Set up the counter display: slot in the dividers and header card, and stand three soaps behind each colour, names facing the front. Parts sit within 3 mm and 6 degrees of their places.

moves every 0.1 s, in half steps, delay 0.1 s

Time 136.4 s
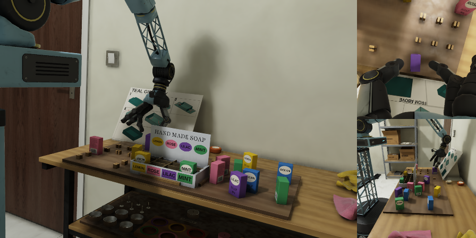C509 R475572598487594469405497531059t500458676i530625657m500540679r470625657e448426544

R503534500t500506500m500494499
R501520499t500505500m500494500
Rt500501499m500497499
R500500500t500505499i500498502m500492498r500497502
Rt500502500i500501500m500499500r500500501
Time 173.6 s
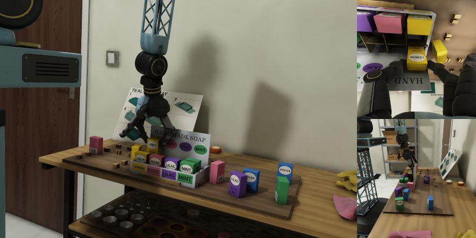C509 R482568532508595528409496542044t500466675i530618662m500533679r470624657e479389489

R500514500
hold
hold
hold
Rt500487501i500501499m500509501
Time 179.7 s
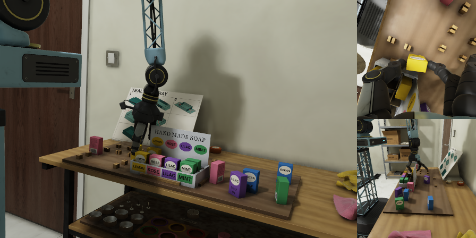C509 R466577541480598505507497600048t500463676i530622659m500534678r470625657e459398520

Rm500495500
Rt500501500m500495500
Rt500502500m500494500
Rt500503499m500493499
Rt500504499m500492499
Rt500505498m500491498
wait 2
R500490500
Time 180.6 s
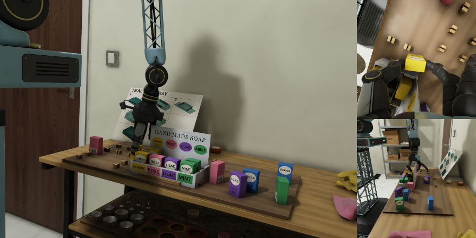C509 R466577541480598505507496600044t500462676i530622659m500530679r470625657e459398520

R500476500500498500500
R500458500500486500500
R501444499500472500500
R504436499500454500500
R504438496500440500500e449462492
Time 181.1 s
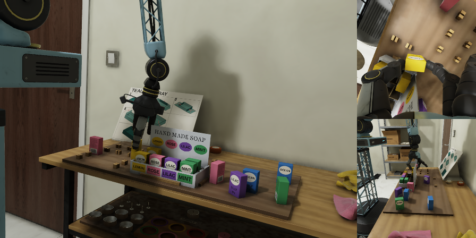C509 R466570541480598504498496600044t500462675i530622659m500530679r470625657e454392518

R507440493499434501500
R510442490499432501500
R518450479499430499500
R524460467499430499500
R528478460499432501500
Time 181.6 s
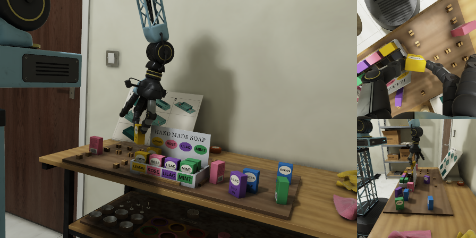C509 R469555538481598493445496584044t500462675i530622659m500530679r470625657e445383513

R532494456499434501500
R532504456499438499500e511500494
R528506460499446499500e507502499
R521510467499462499500e508504500
R517514474500478500500e511508500
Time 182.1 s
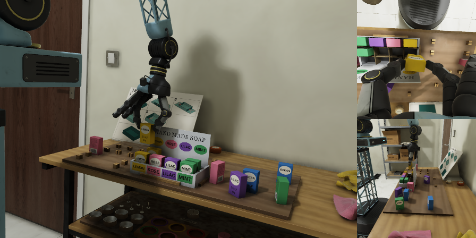C509 R476553528488598483409496542044t500462675i530622659m500530679r470625657e447381509

R513510484e507506501
R504504493e504502501
Re500500503
hold
hold
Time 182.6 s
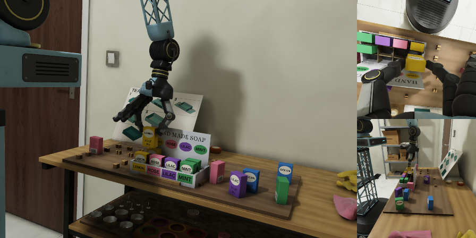C509 R479555524490598482406496533044t500462675i530622659m500530679r470625657e449382509

R497506500501502501500
R497512500503504503500
R497522500
R500526500
R499532499
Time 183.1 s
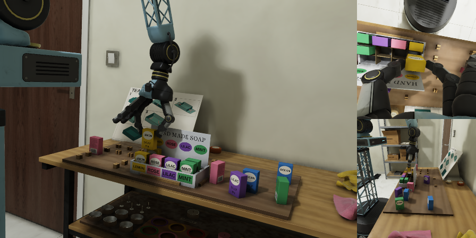C509 R478558524488598484406495535044t500462675i530622659m500530679r470625657e452383510

R500536500
R500538500
R500538500
R500538500
R500538500
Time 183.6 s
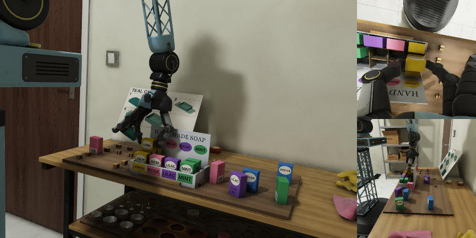C509 R478567524488598483406495535044t500462675i530622659m500530679r470625657e456390514

R500536500
R499530499
R499524499
R500516500
R500510500
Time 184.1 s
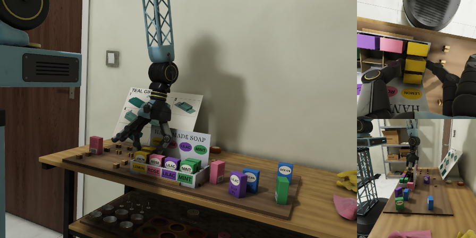C509 R478575524488598483406495535044t500462675i530622659m500530679r470625657e461396518

hold
hold
R500500500t500501500i500501499m500498499
Rt500501500i500501500m500499500
R500498500t500499500m500501500
R500496500i500501499
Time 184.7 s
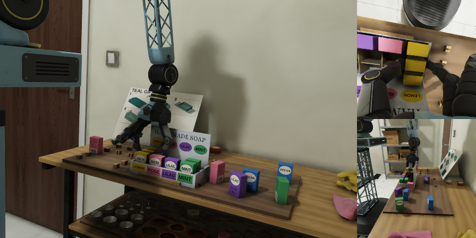C509 R478576524488598484406495535045t500462675i530621660m500531679r470625657e461397518

R500484500t500499500i500499501m500501500
R501466499500502500500t500498500i500498502m500501500
R506434497500514500500t500495500i500500501m500505500e474450466
R514410494503528500500t500491500i500502498m500510499e469432446
R534396488504550499500t500493500i500503497m500510499e473424431
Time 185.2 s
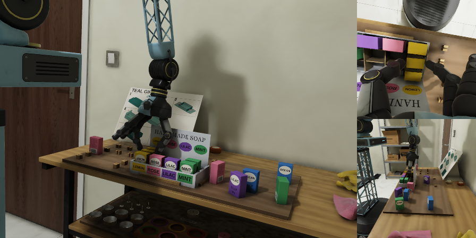C509 R478570524488598484408495538050t500459675i530621660m500533679r470625657e459392515

R556400483504568496500
R582418474506578494500t500499500i500505496
R599440468506582494500t500501501
R611462464504582493500t500502501
R617474464501580493500i500501499m500499500
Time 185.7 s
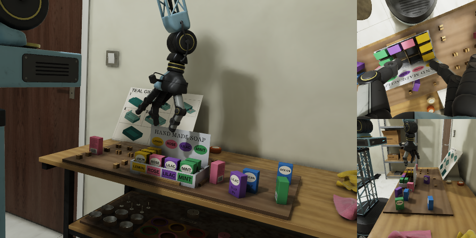C509 R493548519486599497442495581066t500453676i530624658m500543678r470625657e455377498

R617480464500580492500t500502500e523508491
R617482464501580490500e520512500
R614494464500580489500
R609516467499580490500
R592552473497580492500
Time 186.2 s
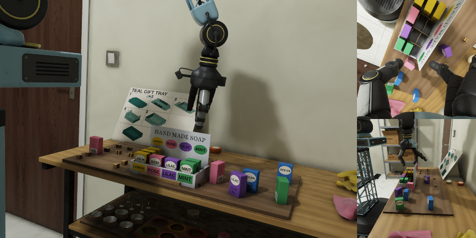C509 R523543510494600505508495600063t500455676i530625657m500542678r470625657e462379495

R571584480496576493500
R541604487496558493500e548580551
R520604494497538494500
R503582497499518496500
R499556499
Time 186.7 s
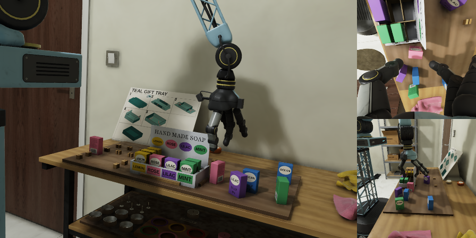C509 R538562505501600503561497579063t500456676i530625657m500542678r470625657e474396505

R497528500
hold
hold
R500498500
hold
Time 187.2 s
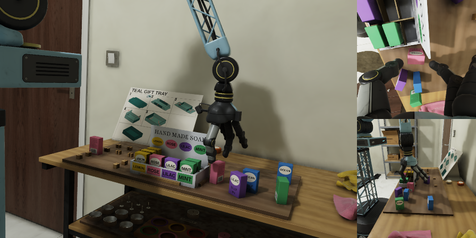C509 R538569505503600503563496578063t500456676i530625657m500542678r470625657e478401506

R500508500m500499500
R499520501t500504499i500498501m500493499r500498501
R499532501500502500500t500502500i500499500m500498500r500500501
R497536500t500503500m500496500
R499528499t500501500i500502499m500501500
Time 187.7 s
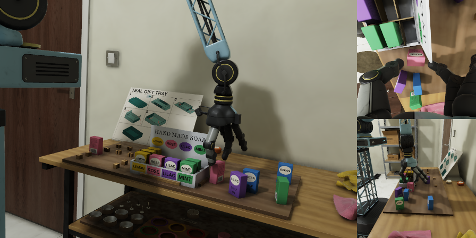C509 R538572506503600503563496578057t500457676i530623658m500538678r470623658e479403506

R499514499r500501500
hold
hold
hold
Rt500507500m500495500
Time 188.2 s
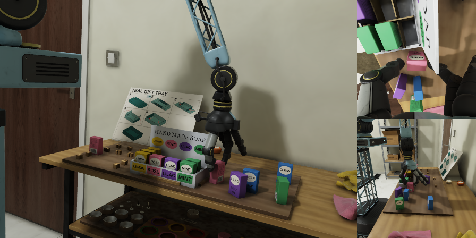C509 R538576505503600503563496577057t500458676i530625657m500539678r470625657e482405506

Rm500495501
hold
Rm500495500
Rm500494500
Rm500494499
Rt500502500m500494499
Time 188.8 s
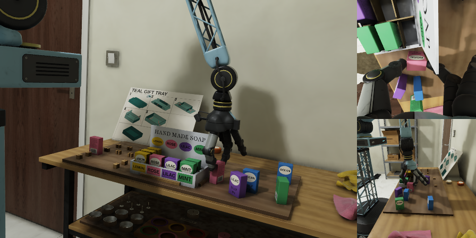C509 R538576505503600503563496577045t500464676i530625657m500533679r470625657e482405506

Rt500503500
Rt500504500
Rt500505500
Rt500506499
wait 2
R500484500
R500462500
R501428501e455456509
R503402500e439442507
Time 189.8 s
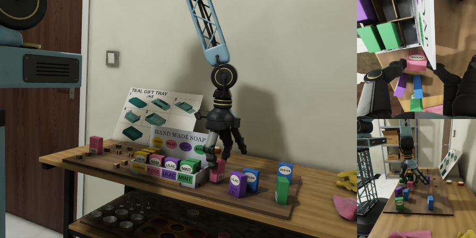C509 R538573505503600503563496577044t500466676i530625657m500533679r470625657e480403506

R501378501e428428499
R499366499e424424486
R497360500499494501500
R494368503499482501500
R476406507497460500500
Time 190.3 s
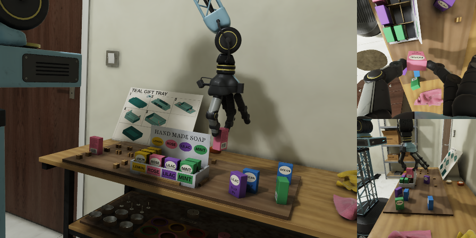C509 R538544505503600504562495578044t500466676i530625657m500533679r470625657e463386503

R456450510497438500500
R436492516499424501500
R432514517499422501500
R431524516500424500500e496486479
R431524516500424500500e497488483
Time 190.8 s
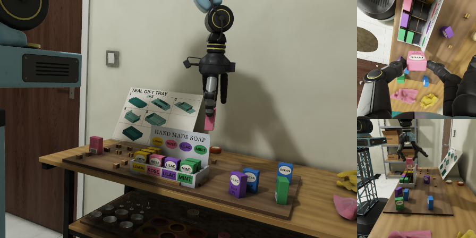C509 R527533508501600503516497599044t500466676i530625657m500533679r470625657e454374494

R429524517500424500500e498490482
R429524517500424500500e501492482
R431524516501424501500e503494483
R429524517500422503500e504496487
R429524517499422501500
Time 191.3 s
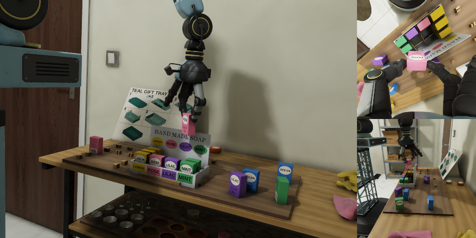C509 R509539513499600503451497587044t500466676i530625657m500533679r470625657e453371490

R432526517500426500500
R436540516500442500500
R446554512501460501500
R466558509501480501500
R489544503
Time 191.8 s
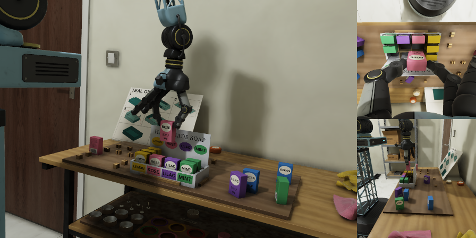C509 R493548517498600502412497547044t500466676i530625657m500533679r470625657e456373491

R499524499500500500500
hold
hold
hold
R500500500
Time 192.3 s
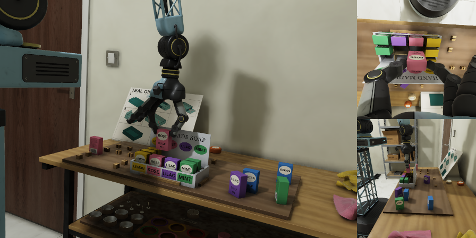C509 R492554517497600502411497545044t500466676i530625657m500533679r470625657e460377493

R499504499
R499508499
R499514499
R499520499501498499500
R499526499
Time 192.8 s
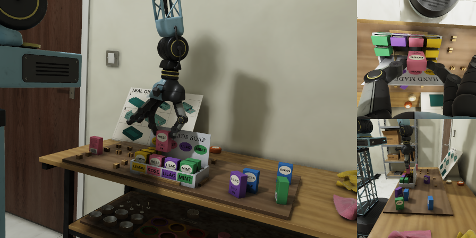C509 R491556517497600502411497545044t500466676i530625657m500533679r470625657e461378494

R500530500
R500534500
R500534500
R499532499
R500528500
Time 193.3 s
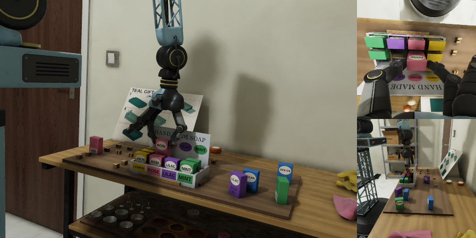C509 R491564517498600502410497544044t500466676i530625657m500533679r470625657e467384496

R500524500
R500518500
R500512500
hold
hold
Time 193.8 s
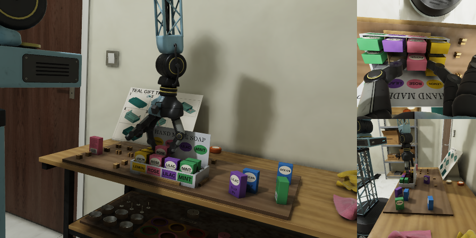C509 R491569517498600502410497544044t500466676i530625657m500533679r470625657e471388498

hold
Rt500490500m500507500
Rt500486501m500509501
Rt500485501m500509501
Rt500487501m500509501
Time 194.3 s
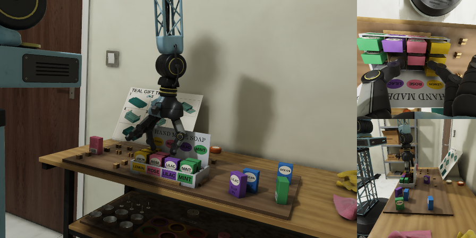C509 R491569517498600503410497544059t500457677i530625657m500539680r470625657e471388498

Rt500490499m500509500
Rm500509501
Rm500509500
Rm500509500
Rm500509500
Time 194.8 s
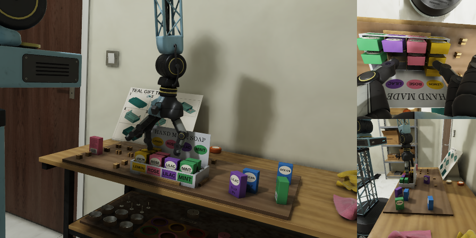C509 R491569517498600502410497544085t500445676i530625657m500553680r470625657e471388498

Rm500509500
Rm500509499
Rm500509499
Rm500508499
R501492499t500503500m500501498
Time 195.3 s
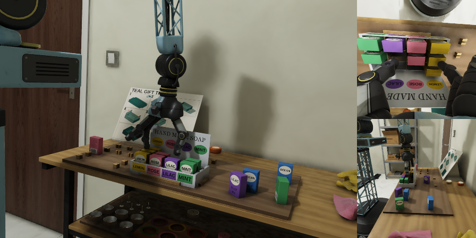C509 R491569517498600502410497544098t500445676i530625657m500567680r470625657e471388498

R503478497t500507500m500495498
R515460490500504500500t500510500m500492499
R537446477500510500500t500504500m500491500e480462466
R565442460501518501500t500503500m500490500e491464455
R589448447500524503500t500503500m500489500e507474448
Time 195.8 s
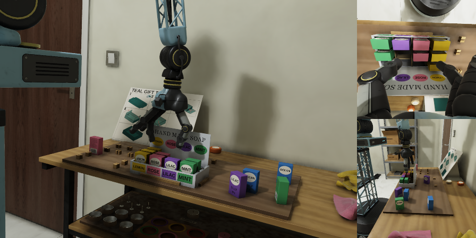C509 R496561514498600503412497548083t500452676i530625657m500559678r470625657e468383494

R603460436499528501500m500488500e521486448
R608468433499528501500m500489500e525496452
R608472430500530500500t500505500i500499501m500495500r500499501e527500459
R610472431500530500500t500501500i500499500m500499500r500499500e528504463
R610474431499530499500m500498500r500500499
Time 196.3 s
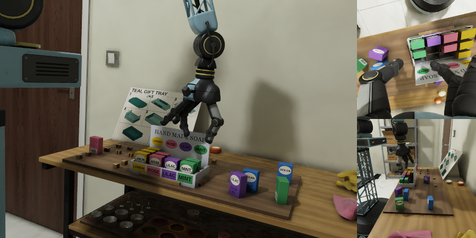C509 R521552498498600503426496568065t500456676i530624657m500545678r470625657e472380482

R610480431499528499500i500502498m500497500r500501499
R604502434499528499500i500503497
R596538440500530500500i500503497
R572572456500526500500i500505496
R542592474499518499500i500505496e565572505
